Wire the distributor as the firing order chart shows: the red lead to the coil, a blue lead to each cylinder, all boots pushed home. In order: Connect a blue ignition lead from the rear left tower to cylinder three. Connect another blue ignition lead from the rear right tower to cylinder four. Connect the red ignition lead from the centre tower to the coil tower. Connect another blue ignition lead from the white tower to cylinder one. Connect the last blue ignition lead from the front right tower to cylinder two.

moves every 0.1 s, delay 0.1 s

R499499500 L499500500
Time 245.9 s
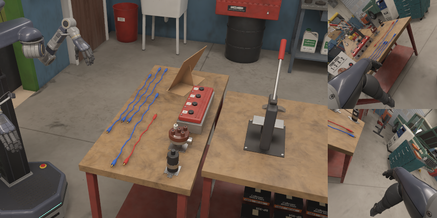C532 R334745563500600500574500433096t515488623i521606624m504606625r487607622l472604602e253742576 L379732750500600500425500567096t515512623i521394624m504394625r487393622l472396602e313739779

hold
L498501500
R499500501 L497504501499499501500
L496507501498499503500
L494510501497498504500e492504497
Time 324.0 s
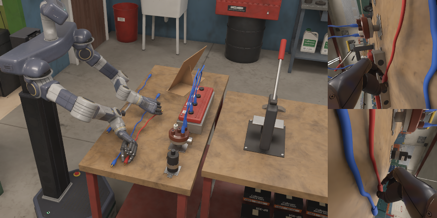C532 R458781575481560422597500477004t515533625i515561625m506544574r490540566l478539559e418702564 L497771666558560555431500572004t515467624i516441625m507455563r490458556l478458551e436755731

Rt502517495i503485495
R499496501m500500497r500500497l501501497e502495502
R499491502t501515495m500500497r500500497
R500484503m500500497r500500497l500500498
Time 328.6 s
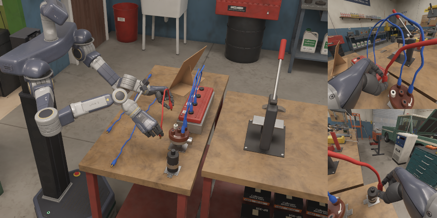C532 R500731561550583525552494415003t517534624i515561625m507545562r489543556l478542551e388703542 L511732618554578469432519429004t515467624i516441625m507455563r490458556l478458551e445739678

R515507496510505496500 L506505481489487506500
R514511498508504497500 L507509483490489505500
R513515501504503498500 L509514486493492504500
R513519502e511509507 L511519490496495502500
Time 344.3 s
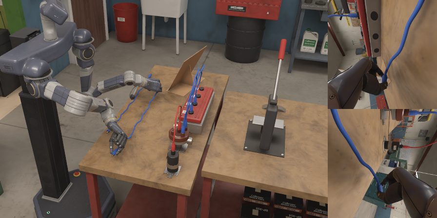C532 R446767574475560424595500469004t515532624i516559625m507545563r490542556l478542551e414691559 L495771729528560575406500535003t515466624i515439625m507456565r490459557l478460552e389773715

hold
hold
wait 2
R500494501501501497500 L501494500498498498500
R502488502503504494500 L502486500495495496500
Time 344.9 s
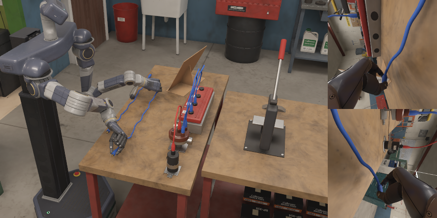C532 R446766574476561424595499469004t515532624i516559625m507545563r490542556l478542551e413691559 L495770728528561574406501534004t515466624i515439625m507455563r490458556l478459551e390773716

R504480503505506492500 L504477500492492494500e525498521
R506474504507508489500e493487495 L506470499489490493500e535495526
R507471504507510488500e495477499 L507466500488489492500
R507471504507510488500e497470505 L507465499488488492500
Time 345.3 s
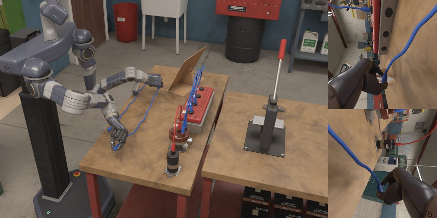C532 R448758575477570432591490459004t515532624i516558625m507545563r490542556l478542551e411685558 L497760728525568569403513522004t515466624i515439625m507455563r490458556l478459551e403771725

R508472504507509488500e496471506 L507467499488488492500
R509473505507509487500e494480501 L508469498488488491500
R511477506507510487500e497491501 L510474495488488491500
R514482508508510488500 L512480492488488492500
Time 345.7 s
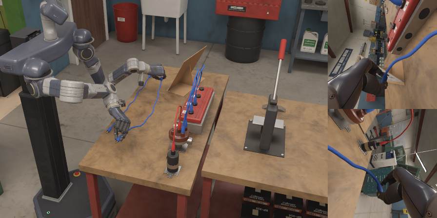C532 R454746578484581444579477443004t515532624i516558625m507545563r490542556l478542551e409676559 L502746726522578559404529498004t515466624i515439625m507455563r490458556l478459551e419766729

R516486510508509488500 L513484490488489492500
R517487510507509487500 L514487490488489491500
R517488511507509487500 L514488490488488491500
R517488510507510488500e507495509 L514487490488488492500
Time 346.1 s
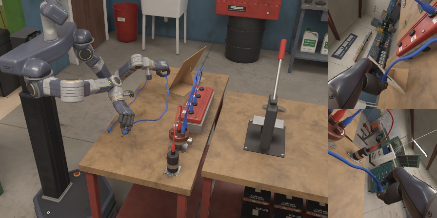C532 R462740583493589456565471430004t515532624i516558625m507545563r490542556l478542551e411677560 L508740721523585547411538475004t515466624i515439625m507455563r490458556l478459551e430761727

R517487510507510488500e507488512 L514487489488489492500
R517486511507509487500e506493510 L513487490488489491500
R516487511507509487500e506501506 L513487490487489491500
R516488510507509487500t502516495i503485495r500501500e508504508 L513487489487489491500
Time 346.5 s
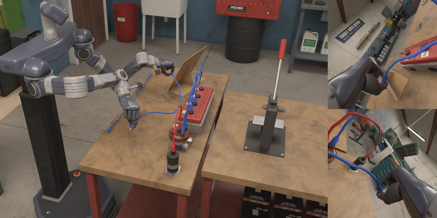C532 R469735588503594465550468420004t515532624i516558625m507545563r490542556l478542551e414675565 L514736717526589537421542455004t515466624i515439625m507455563r490458556l478459551e439755722

R517488510507509487500e508504508 L513488489488489491500
R517488511508509487500e508504508 L514488489488488492500
R516488511508509487500 L514488490488488492500
R516489511507509487500 L513488490488489491500
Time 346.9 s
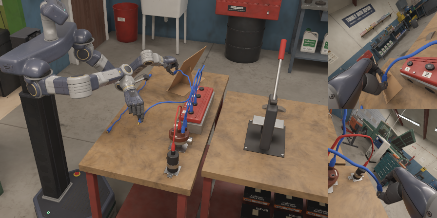C532 R479730593519595475529470409004t515533624i517559626m507545563r490543556l478542551e417676568 L522730711533592523438539432004t515466624i515439625m507455563r490458556l478459551e445749716

R518493513507509487500 L514492493488489491500
R520498515507509487500 L517496497488489491500
R521502516507509487500 L520502502488489491500
R521505517507509487500e514511519 L522506505488488492500
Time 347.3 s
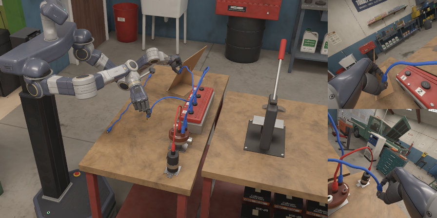C532 R487728599532593481513475404004t515533624i517559626m507545563r490543556l478542551e422681574 L529728709541590514454533418004t515466624i515439625m507455563r490458556l478459551e449746711

R521506518508509487500e514511521 L522508507488488492500
R522506518508509487500e513512521 L522507507488489491500
R521505518507509487500 L522507507488489491500
R521506518507509487500 L522507506488489491500
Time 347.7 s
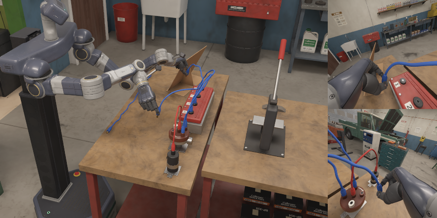C532 R499731608549586485493487401004t515533624i517559626m507545563r490543556l478542551e428685583 L541732712551586504476519405004t515466624i515439625m507455563r490458556l478459551e451743709

R522507517507509487500 L521507505488489491500
R521508515507508488500 L521508505488489492500
R518512511505506491500t503516495 L520512504491491493500
R516517504503504495500 L518517501494494495500
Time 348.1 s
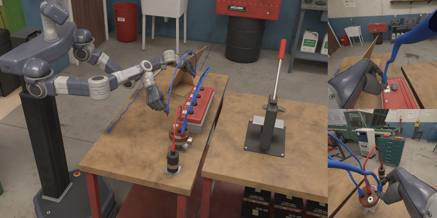C532 R509734614560579486480498402004t515533624i517559626m507545563r490543556l478542551e432692592 L550736714560580499491506401004t515466624i515439625m507455563r490458556l478459551e454739706

R515522499 L516522499497497497500
R513523497501500499500 L515524497
R509518496 L511519497
R505512497 L506512498
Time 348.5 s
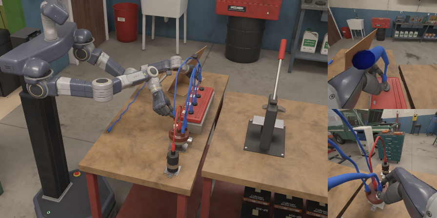C532 R516745614562577486478500402004t515533624i517559626m507545563r490543556l478542551e433698597 L559747713562578499495502400004t515466624i515439625m507455563r490458556l478459551e454738705

R501505498 L501505499
hold
R499499500t504516495i501485494 L498498500
hold
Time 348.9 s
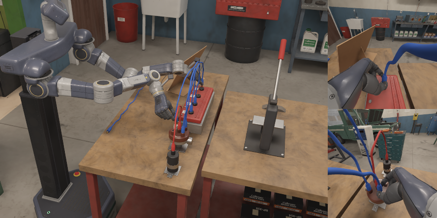C532 R517746613562577486478500402004t515533624i517559626m507545563r490543556l478542551e433699597 L559749713563578499495502400004t515466624i515439625m507455563r490458556l478459551e454738705

L499499500
R498499499
hold
hold
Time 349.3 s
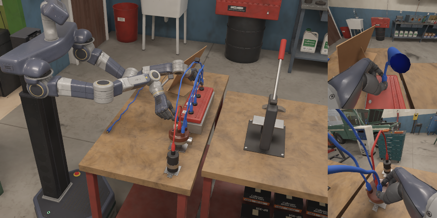C532 R517747613562577486478500402004t517532624i516559625m507545563r490543556l478542551e433699597 L560749713563578499495502400004t515466624i515439625m507455563r490458556l478459551e454738705

hold
R498500499 L498499499
R497501498t500516494 L498500499
R496502498 L498501499
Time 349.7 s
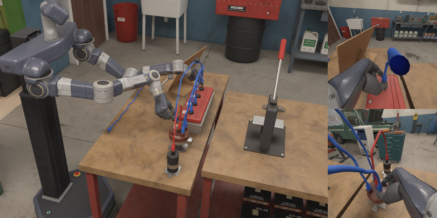C532 R517747613562577486478501402004t517532624i516559626m507545563r490543556l478542551e433699597 L559749713563578499495502400004t515466624i515439625m507455563r490458556l478459551e454738705

R497502498 L498501499
R498503499 L498501500
R498503500 L498502500
R498503500 L498503500
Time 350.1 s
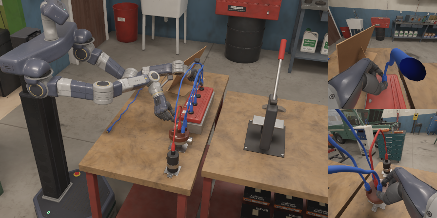C532 R516748613562577486478500402004t516532624i516559626m507545563r490543556l478542551e433700596 L559750713563578499495502400004t515466624i515439625m507455563r490458556l478459551e454738705

R498503500 L499503499
R498503499 L499503499t502487496r500499500l500499500
R499504499 L498503500
R499504499
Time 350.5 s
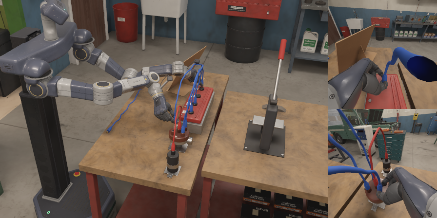C532 R516749613563577486478501402004t517532624i516558625m507545563r490543556l478542551e433701596 L559751713563578499495502400004t516466624i516439625m507455563r490457556l478458551e454739705

hold
hold
hold
hold
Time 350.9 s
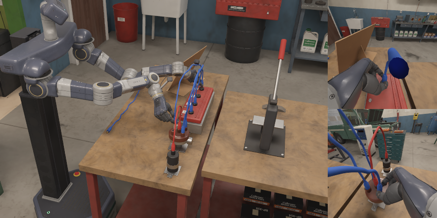C532 R516750613563577486478501402004t517532624i516558625m507545563r490543556l478542551e433701596 L559751713563578499495502400004t516466624i516439625m507455563r490457556l478458551e454739705

R499504499t500524491i504478491 L499504499t502479492i504521491
R499508499t501530487i505472486 L500507499t503473488i505527487
R500510500 L500510499t503472488i505527487
R500512500 L500511499i504527487
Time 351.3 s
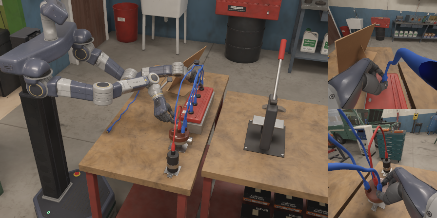C532 R516750613563576486478501402003t518533624i516558625m507545563r490543556l478542551e433702597 L559752713563578499495502400003t516465624i517440625m507455563r490457556l478458551e453739705

R500514500t500530487i505472486 L500511499
R500515500 L500514500t502472488
R500518499t500529487i505471485 L500516500
R500520499 L501518500
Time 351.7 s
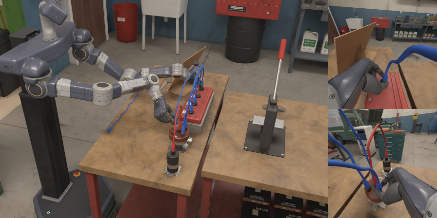C532 R516752613564576486478500402003t519533624i517558625m507545563r490543556l478542551e433703597 L559754713564577499495502400003t518465624i517440625m507455563r490457556l478458551e453740705

L502517499
R501517500
L502514499499500503500
hold
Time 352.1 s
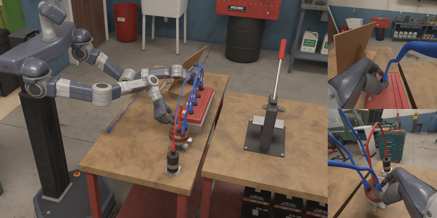C532 R516753613564576486478500402004t522531624i517556624m507545563r490543556l478542551e433704598 L559755713564577499495503400003t518465624i517440625m507455563r490457556l478458551e453740705

Rt497529488i504475488 L501513500t500473489i503525489m500500499
R501508500t497526490i504478490 L501509500t500476491i503522491
R501503500t496523492i503480492 L502504499t499479492i502520492
R500499500t496522493i503481493e501493501 L502498499t498480493i498519493
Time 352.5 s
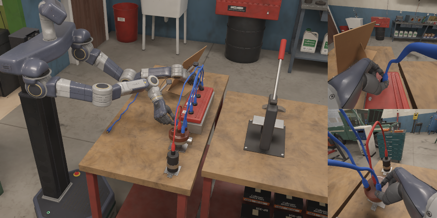C532 R516753613563576486478500402004t521531624i516556624m507545563r490543556l478542551e433704597 L558755713563578499496502400003t520466624i524440625m507455562r490457556l478458551e453740705

R500495500t497521493i503482493e500494499 L503494499t497481493i496517493
R500495500t498520493i500483492e500498500 L500495500t501483494i501517494
Ri498483492e501498502 Li502516494
Rt503519494i503483493 Lt503484494
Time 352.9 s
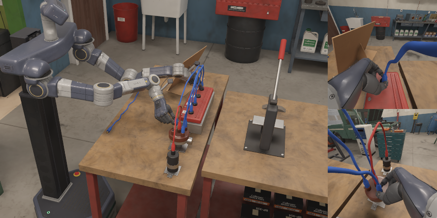C532 R517752613562577486478501402004t516531624i516557625m507545563r490543556l478542551e433702597 L559754713562579498495501400003t516465624i516439625m507455562r490457556l478458551e453739705

Rt504518494i503484493
Rt504517495i503485494 Lt503485495i502515495
Rt501508498i501493498 Lt501493498i501507498
R498499499t499500500i499500500 L500498499t499500500i500499500
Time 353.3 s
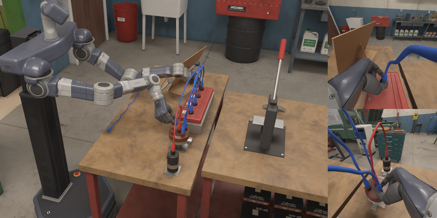C532 R517752613562577486478500402005t517531625i516558625m507545563r490543556l478542551e433702597 L559754713562579498495501400004t516466624i516439625m507455562r490457556l478458551e453739705

R498500499t500499500i500501500 L500500499t500501500i500498500
R498501499t500498500i500502500 Lt500502500i500497500
R498502500t500497500i499504500 Lt501503500i500497500
Rt499492500i499510500m500500502r500498502l500499502 L498500500t501510500i500492500m500501503r500501502l500501502
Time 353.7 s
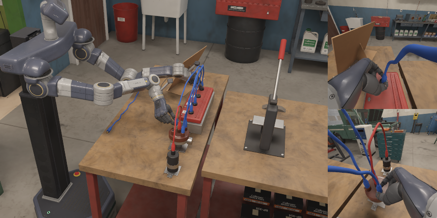C532 R516752613562577486478501402010t516528625i516560625m507545563r490543556l478542551e433702597 L560754713562578498495502400008t515469624i516436625m507455562r490457556l478458551e453739705

R497499500i499511500m500500504r500499504l500499503 L496498500t500510500m500502507r500503504l500501503
R494495500i500508500m500497506r500497505l501498506 L494495500m500501508r500502506l501502505
R490490501t500499500m499499508r500499506l501499504 L491490500m500500506l501501503
R487486502l500500503 L487485500m499500505
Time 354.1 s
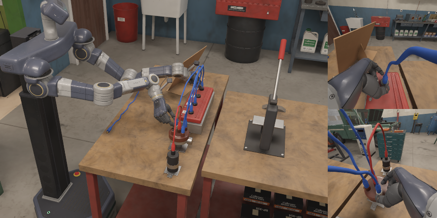C532 R515751613562577486478500402021t515521625i515571625m507542570r490540562l478540556e433701596 L558752713562578498495502400021t515478624i516429625m507457571r490460562l478460556e453740705

R481482504m500501504r500501503l500500502 L479481501r500500502l500500502
R472479506r500500502 L472479503m500500502r500500502e493513507
R467481507499499502500r500500502e497489488 L469480504502502501500i499500500r500500502e497508506
R466486508497496505500l501500501e497488491 L470484505505504503500r500500502l500500501e492512507
